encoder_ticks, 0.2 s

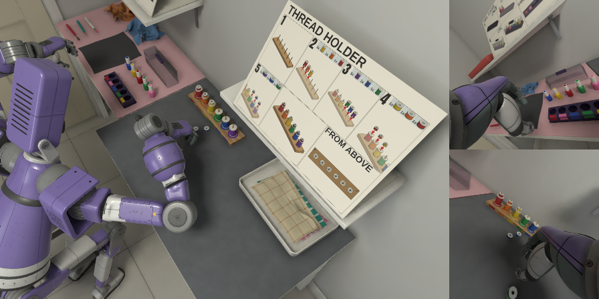R joints 124 70 -49 130 -112 104 -114, 514 -286 67, 4 -1 -100, 95 -31 4, 27, tips 15 26 125, 21 68 125, 4 68 125, -13 68 122. L joints 155 67 -63 128 73 -97 59, 519 245 202, 34 3 -94, -94 -8 -34, 40, tips 15 -19 124, 21 -74 126, 4 -74 125, -13 -74 122. Torso joints 130. Base. Camera -9 -814 1081, 47 31 -83, 55 -84 0
3454,2845,1487,3523,776,3233,753,27,15,26,125,21,68,125,4,68,125,-13,68,122,3810,2815,1335,3501,2883,949,2724,40,15,-19,124,21,-74,126,4,-74,125,-13,-74,122,130,0,0,2048

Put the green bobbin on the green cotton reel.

3431,2892,1498,3575,798,3217,776,27,15,26,125,21,68,125,4,67,125,-13,69,122,3810,2814,1335,3501,2883,949,2724,40,15,-20,124,21,-73,125,4,-74,125,-13,-74,122,130,0,0,2048
